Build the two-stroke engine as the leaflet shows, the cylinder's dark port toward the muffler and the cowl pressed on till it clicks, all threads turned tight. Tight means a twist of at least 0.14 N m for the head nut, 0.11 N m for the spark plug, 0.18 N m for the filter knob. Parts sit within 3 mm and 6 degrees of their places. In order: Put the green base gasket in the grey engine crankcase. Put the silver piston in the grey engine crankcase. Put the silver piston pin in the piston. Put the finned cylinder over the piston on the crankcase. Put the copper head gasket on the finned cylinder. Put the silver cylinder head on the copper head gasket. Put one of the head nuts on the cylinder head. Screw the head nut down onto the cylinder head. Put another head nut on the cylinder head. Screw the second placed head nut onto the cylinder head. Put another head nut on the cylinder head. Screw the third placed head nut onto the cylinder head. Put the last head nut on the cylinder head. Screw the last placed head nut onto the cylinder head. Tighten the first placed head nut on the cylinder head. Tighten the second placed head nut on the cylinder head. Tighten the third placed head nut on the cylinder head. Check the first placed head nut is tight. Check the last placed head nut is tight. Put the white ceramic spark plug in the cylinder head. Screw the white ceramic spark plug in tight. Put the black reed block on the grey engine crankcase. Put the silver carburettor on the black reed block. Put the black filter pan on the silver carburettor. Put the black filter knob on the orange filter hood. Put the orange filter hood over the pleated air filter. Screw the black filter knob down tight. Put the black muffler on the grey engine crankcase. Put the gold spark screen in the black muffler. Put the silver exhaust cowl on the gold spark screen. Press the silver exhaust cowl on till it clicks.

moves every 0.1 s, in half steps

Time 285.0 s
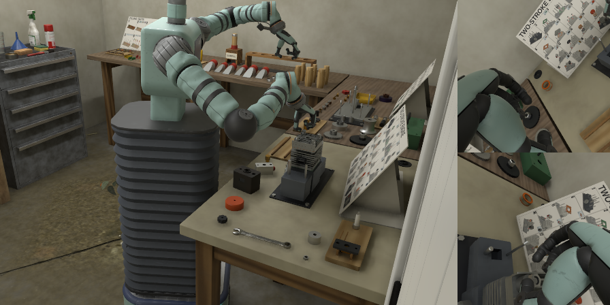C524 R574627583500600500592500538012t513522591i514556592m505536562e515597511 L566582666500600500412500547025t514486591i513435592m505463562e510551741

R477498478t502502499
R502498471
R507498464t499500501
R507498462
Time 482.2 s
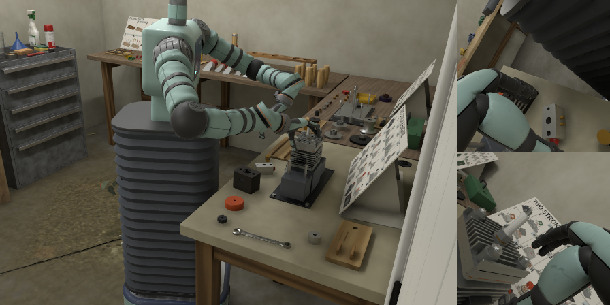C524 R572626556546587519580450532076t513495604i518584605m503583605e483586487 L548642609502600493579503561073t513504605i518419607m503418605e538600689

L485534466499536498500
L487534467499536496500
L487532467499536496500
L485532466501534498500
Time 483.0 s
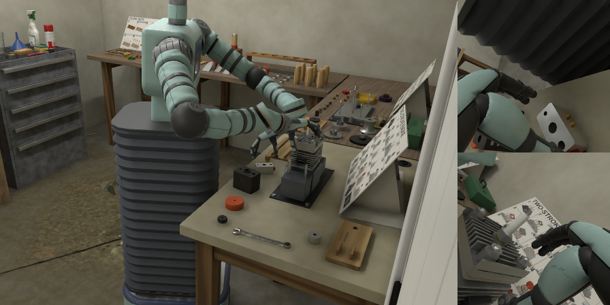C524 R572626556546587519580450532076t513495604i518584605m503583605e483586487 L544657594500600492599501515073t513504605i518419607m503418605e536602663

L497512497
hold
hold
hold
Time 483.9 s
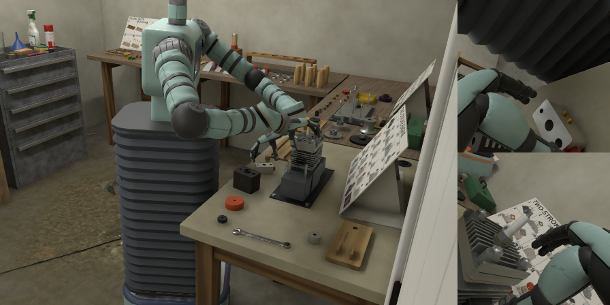C524 R572626556546586519580450532076t513495604i518584605m503583605e484586487 L544659594501600491599500513073t513504605i518418606m503418605e535603661

hold
L497510503
L497522503
L497522503
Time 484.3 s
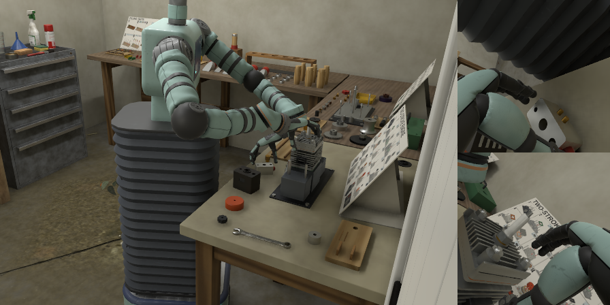C524 R572626556546587519580450532076t513495604i518584605m503583605e484586487 L543663594500600491599501513074t513504605i518418606m503418605e534604661

L497518503501500498500
L497508503
L498500501
Li500497499
hold
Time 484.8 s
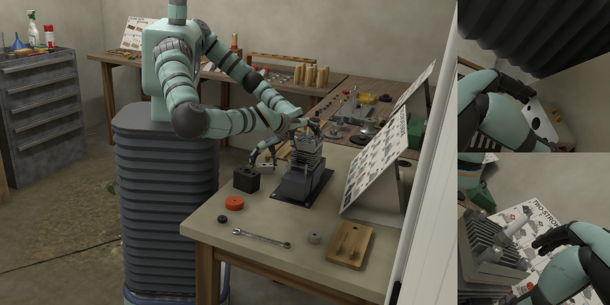C524 R572626556546586519580450532076t513495604i518584605m503583605e484586487 L543665594501600492599500513074t513504605i517418606m503418605e533605660

Lt500499500m500502500
Lt500496500i500499499m500505500
L499496502500498500500i500499499
Li500499499m500505500
L497498503500502500500t500497500i500498499m500505500
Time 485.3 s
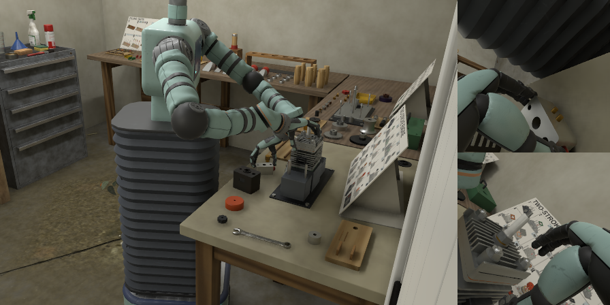C524 R572626556546586519580450532076t513495604i518584605m503583605e484586487 L543665594501600492599500513066t513500605i517421607m503423605e533605660

L497498503500500500500t500497500i500497499m500505500
Li500492498m500500499
Lt500497500i500495499m500501500
L499496502500502500500t500489500i500502500m500504499
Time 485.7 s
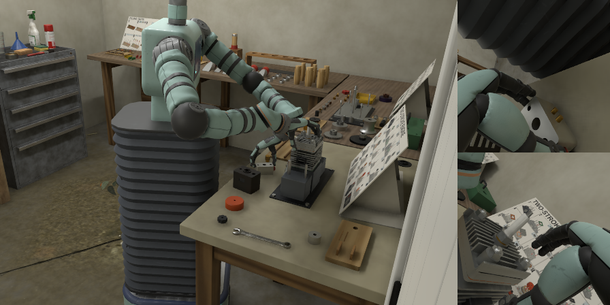C524 R572626556546587519580450532076t513495604i518584605m503583605e484586487 L543665594501600492599500513066t513498605i517416606m503424605e533605660

Lt500481500i500511502m500508500
Lt500480499i500511502m500509499
Lt500480499i500510501m500513499
Lt500481498
Rt500498501i499501501m500501500 L498492501
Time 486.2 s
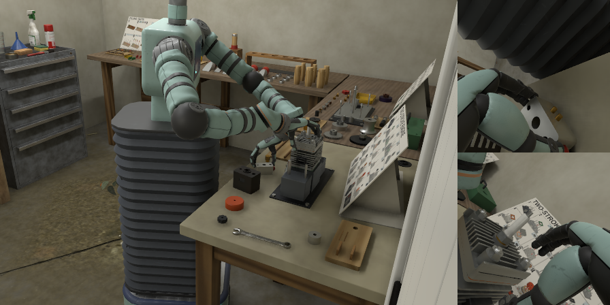C524 R572626556546586519580450532076t513495604i518584605m503583605e484586487 L543665594501600492599500512059t513495605i517423607m503424605e533605660

Rt500494499i499506499m500506500 L501464502498498499500t500480498i500507500
L506436502498494499500
Ri500503499 L510436503500482500500
L514446502500468500500
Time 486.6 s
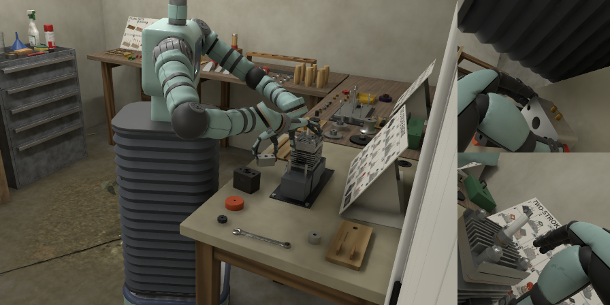C524 R572626556546586519580450532081t513490603i517588605m503589605e484586487 L545655594502600492598499519059t513495605i517424607m503424605e537601664

L518450501499464502500
L518452501499464502500
L521454500500462500500
L521452500500462500500
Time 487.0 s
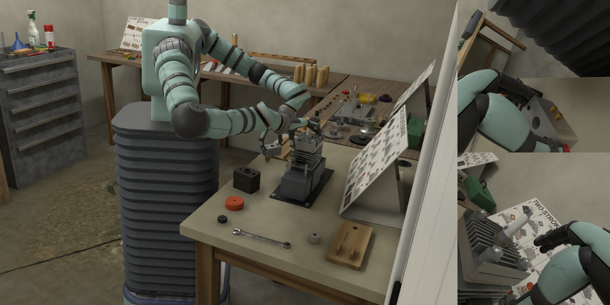C524 R572626556546586519580450532081t513490603i518589604m503589605e483586487 L550644594504600493588500547059t513495605i517423607m503424605e540598671

L520452502500464500500
L520454502498464499500
L520454502498462499500
L520454502500462500500
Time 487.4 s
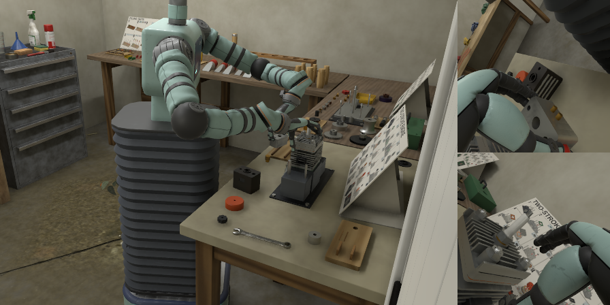C524 R572626556546586519580450532081t513490603i518589604m503589605e483586487 L555635594507600494571499570059t513495605i517423607m503424605e542595677

L521452500499464502500
L521452500498464501500
L520454502498464499500
L520452502500464500500t498480498i500507501m501512498
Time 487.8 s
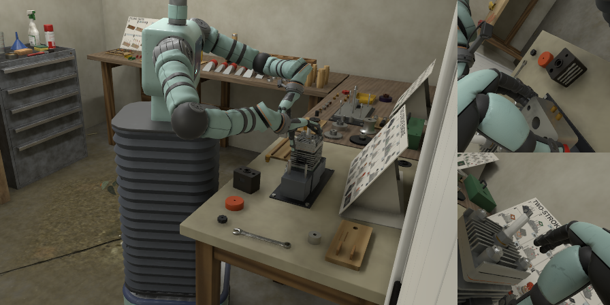C524 R572626556546586519580450532081t513490603i518589604m503589605e483586487 L560625594507600496549500587059t513495605i517423607m503424605e544590682

L520452502500462500500
L521454500500462500500
L523462501500464500500
L522472503501464498500
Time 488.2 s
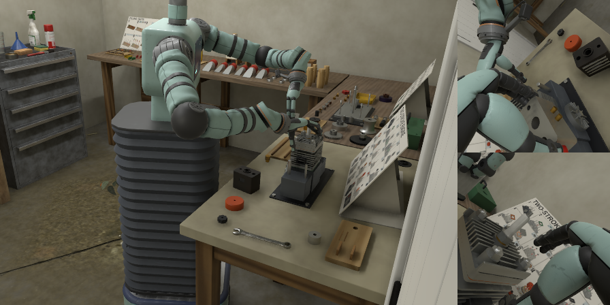C524 R572626556546586519580450532081t513490603i518589604m503589605e483586487 L565616594508600499522500598059t512495605i517423607m503424605e546583684

L520482502499462498500
L518490501498464499500
L520496502500464500500t501480499
L521498500500462500500
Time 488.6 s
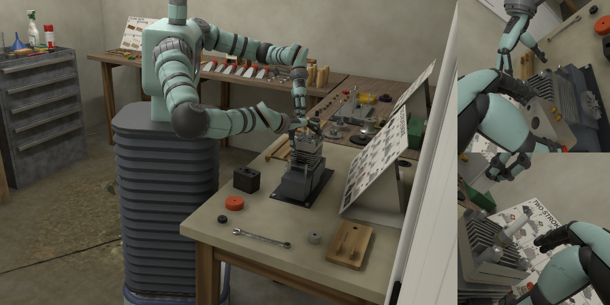C524 R572626556546587519580450532081t513490603i518589604m503589605e483586487 L570614593508600501493500600059t512495605i518423607m503424605e546580686

L521496500501462498500
L520496502501464498500
L520500502498464499500
L520504502498462499500e499508489
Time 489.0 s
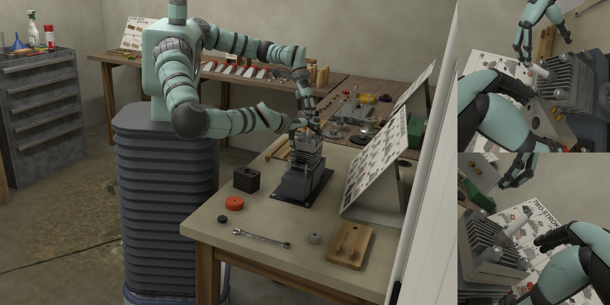C524 R572626556546586519580450532081t513490603i518589604m503589605e483586487 L576614593508600503465500594059t512495605i518423607m503424605e547579685

L520510502501462498500
L520516502501464498500
L521520500500464500500
L521524500500464500500
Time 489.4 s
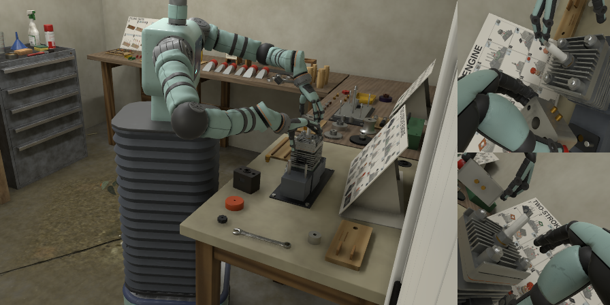C524 R572626556546587519580450532081t513490603i518589604m503589605e483586487 L581618593506600505439499579059t512495605i518423607m503424605e547581681

L518526501501464498500
L520526502501462498500
L518524501499464498500
L516524501499470498500
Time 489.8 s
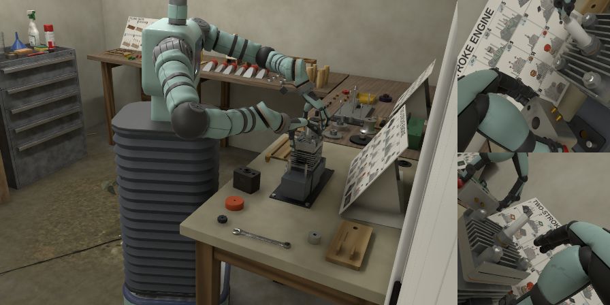C524 R572626556546587519580450532081t513490603i518589604m503589605e483586487 L586625593505600507419500559059t512495605i518423607m503424605e546584676

L512522502500478500500t502480499i499507501
L506516502500484500500
L501508502
hold
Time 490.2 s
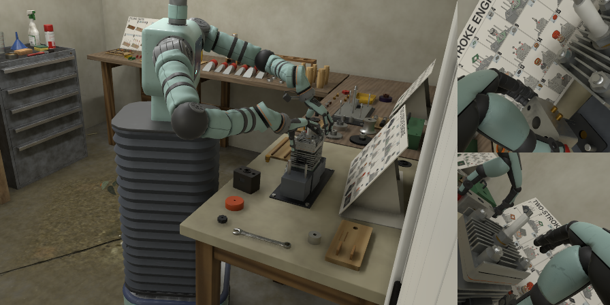C524 R572626556546587519580450532081t513490603i518589604m503589605e483586487 L588629593504600508413500549059t514495605i517423607m503424605e545586673

hold
Lt499480498m501512499
hold
L498496501502502501500
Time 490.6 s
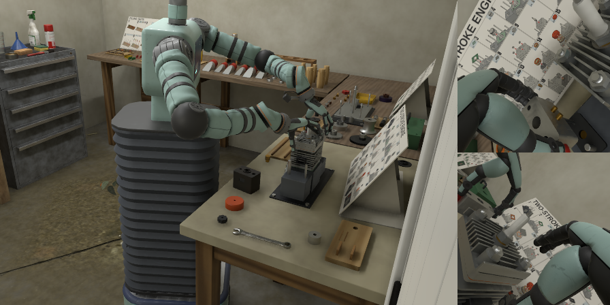C524 R572626556546586519580450532081t513490603i518589604m503589605e483586487 L588629593504600508413500549059t514495605i517423607m504424605e545586673

hold
L498502501
L498508501
L498510501
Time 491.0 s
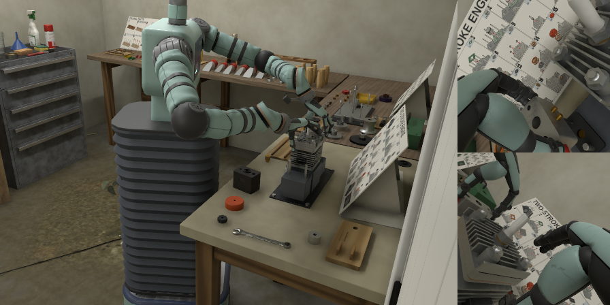C524 R572626556546587519580450532081t513490603i518589604m503589605e483586487 L588631593504600508413499549059t514495605i517423607m504424605e545586673

L497508503
L497504503
Lt498481498
L498496501
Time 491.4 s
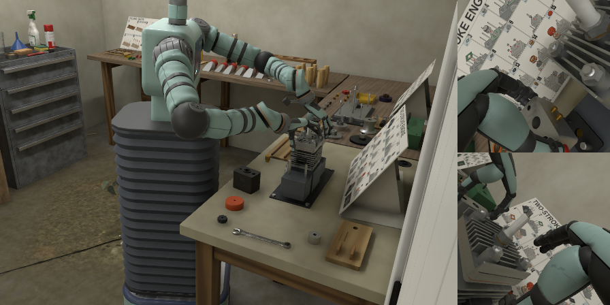C524 R572626556546586519580450532081t513490603i518589604m503589605e483586487 L588633593504600508413499550059t513495605i517423607m504424605e545587673

hold
L499498502
L499516502
L497536503
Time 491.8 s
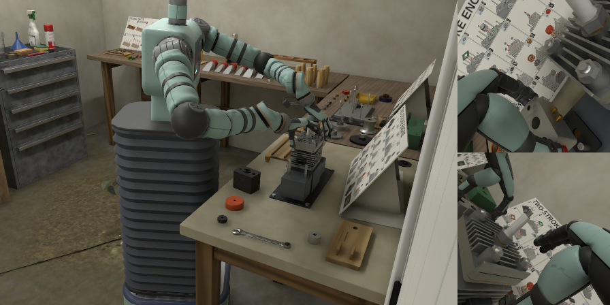C524 R572626556546587519580450532081t513490603i518589604m503589605e483586487 L588636593504600508413499550059t512495605i517423607m504424605e544588673

L497544503501500498500
L498540501
L498534501
L497526503t501480499
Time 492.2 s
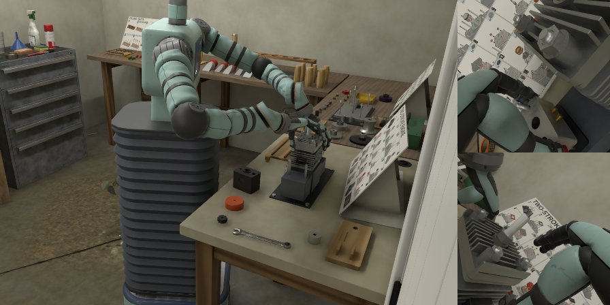C524 R572626556546587519580450532081t513490603i518589604m503589605e483586487 L588645593504600509413499550059t512495605i517423607m504424605e542593672

L497520503
L498514501
L499506502
hold
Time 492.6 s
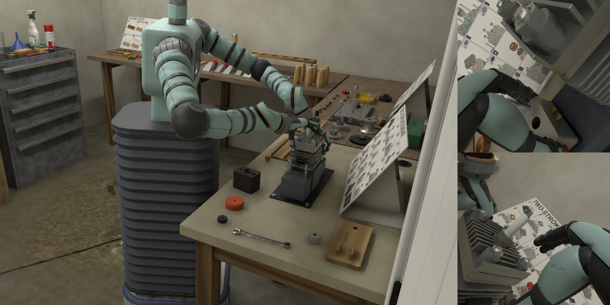C524 R572626556546587519580450532081t513490603i518589604m503589605e483586487 L588648593504600509413500550059t513495605i517423607m504424605e541595671

hold
L497496503500502500500t500485499i500505500m500509499
Lt500495500i500502500m500503500
Lt500501500i500499500m500499500
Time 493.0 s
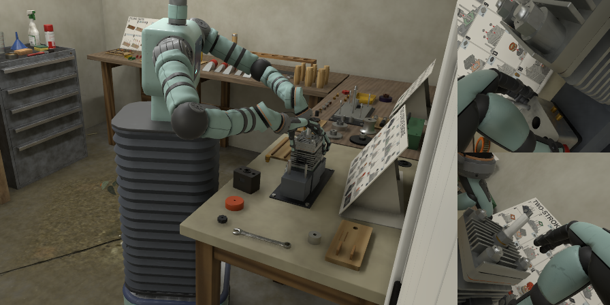C524 R572626556546587519580450532081t513490603i518589604m503589605e483586487 L588648593504600509414499550060t513496605i517423607m503424606e541595671

Lt500501500i500499500m500499500
L498496501500498500500t500502500i500498500m500498500
Lt500502500i500498500m500498500
hold
Lt500503500m500498500
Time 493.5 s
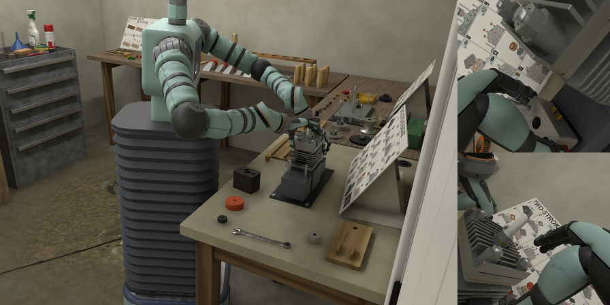C524 R572626556546586519580450532081t513490603i518589604m503589605e483586487 L588648593504600509413499549066t513499605i517420607m503421606e541595671

Lt499504500i500498499m500496500
Re488530507 Lt499504500i500497499
Re474560517
Re470574524
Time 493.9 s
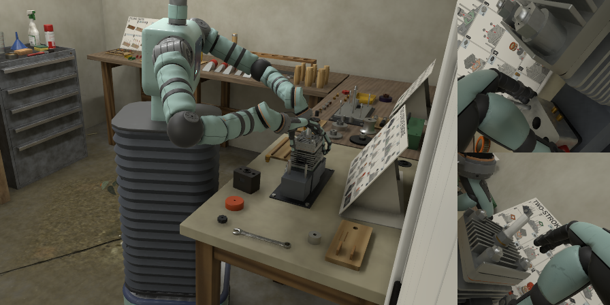C524 R572626556546587519580450532081t513490603i518589604m503589605e481592489 L588648593504600509413499550072t513503605i517420607m503417606e541595671

Re469580532
Re470584543
Re471586554
Re473588567
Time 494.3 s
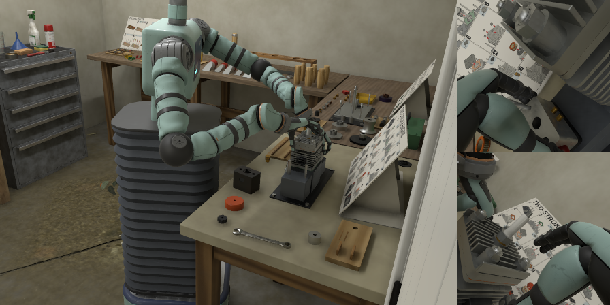C524 R572626556546587520580450532081t513490603i518589604m503589605e474610498 L588648593504600509413499550072t512503605i517420607m503417606e541595671

Re480580571 Li501498499
R498498501498500499500e490546547 Li501498499
Li501498499
R499496502 Li500497498
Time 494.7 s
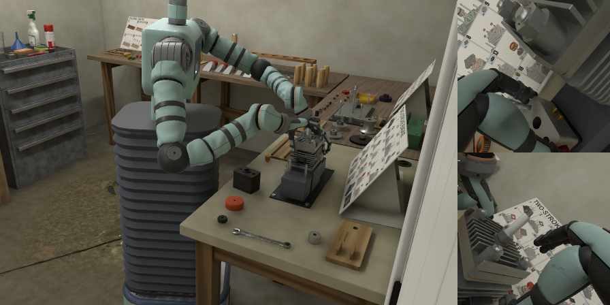C524 R572626556546587519580450532081t513490603i518589604m503589605e471621507 L588648593504600509413499549072t512503605i518421607m503417606e541595671

Li500496497
hold
R496492486 L499476502
R496486459 L499446502i500499500
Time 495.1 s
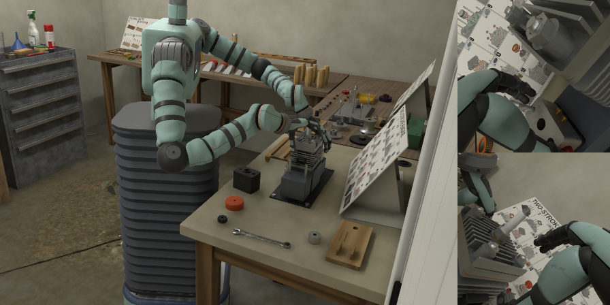C524 R572625553546587519580450532081t513490603i518589604m503589605e470620506 L588645593504600509413499550074t512503605i518417604m503417606e542594671

R497486447 L498422501e519460508
R496488451 L498406501t500501500
R497490470 L498400501
L499400504
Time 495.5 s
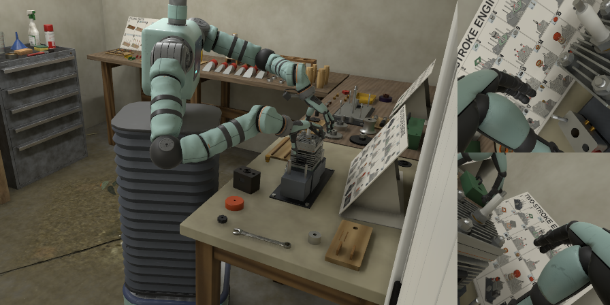C524 R571623544546587519580450532081t513490603i518589604m503589605e467612499 L588625593505600509413500550075t512504605i518418606m503417606e546585673

R498496501 L499406504
L499416504
L498430501
L498446501
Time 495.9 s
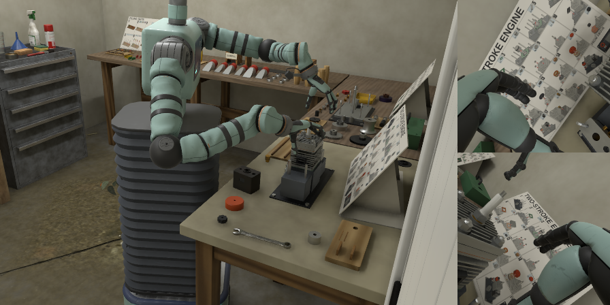C524 R571623544546587519580450532081t513490603i518589604m503589605e467612499 L588608593504600509413499550075t512504605i518418606m503417606e548575673

L498466501
hold
hold
hold
Li500499500m500502500
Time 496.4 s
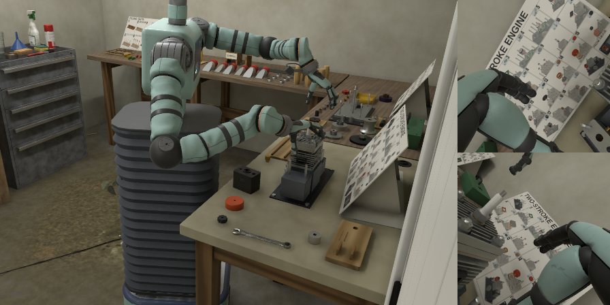C524 R571623544546587519580450532081t513490603i518589604m503589605e467612499 L588605593504600509413499550075t512504605i518418606m503417606e549573673

Lt500501500i498497500m500515497
Lt501504499i497495499m500537483
Lt501505499i496495499m501541468
Lt500505499i497497499m502529465
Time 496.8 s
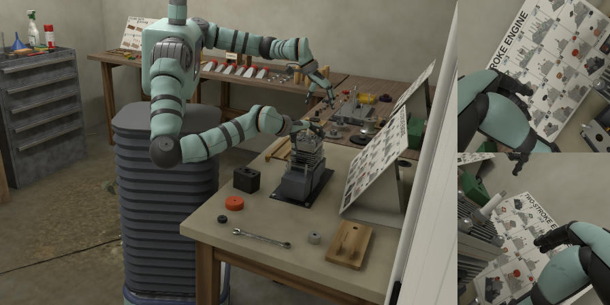C524 R571623544546587519580450532081t513490603i518589604m503589605e467612499 L588605593504600509413499550061t513508604i514412605m504457583e549573673

hold
hold
Lm500502494
Lm500500495
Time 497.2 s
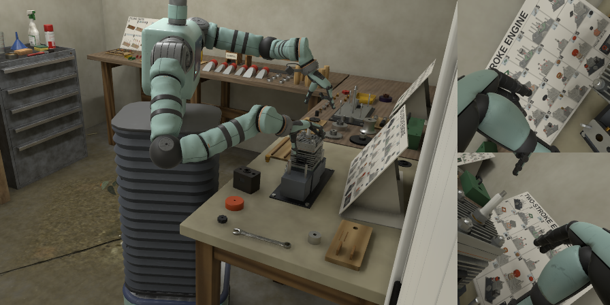C524 R571623544546587519580450532081t513490603i518589604m503589605e467612499 L588605593504600509413499550060t513510603i513412604m505464565e549573673

B500500498
B500502493
B499504486
B498505478
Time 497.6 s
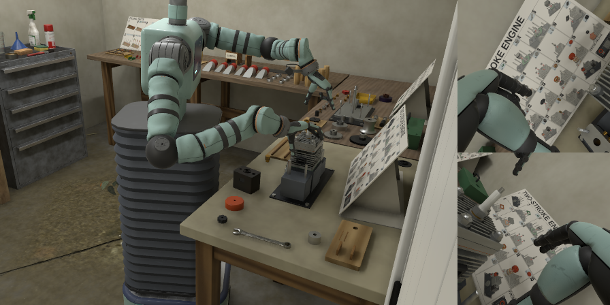C524 R569624542547587518581450530081t513490603i518589604m503589605e464612499 L587606590504600509415499552060t513510603i513412604m505463562e550573672

R496496505499500498500 B498507471
B498509464
R499496502500500500500 B497510458
B497512452
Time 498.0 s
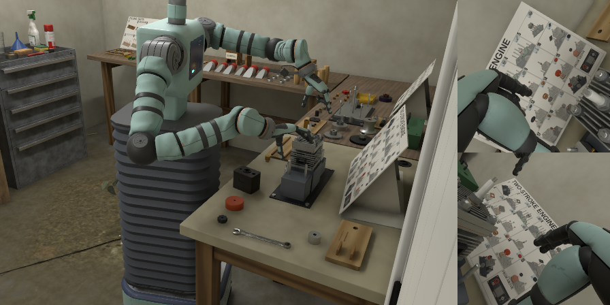C524 R558623534549586512584450520081t513490603i518589604m503589605e451612504 L582606579505600508421499562060t513510603i513412604m505463562e554573665

B497514446
B497515441
B496515436
B496516432
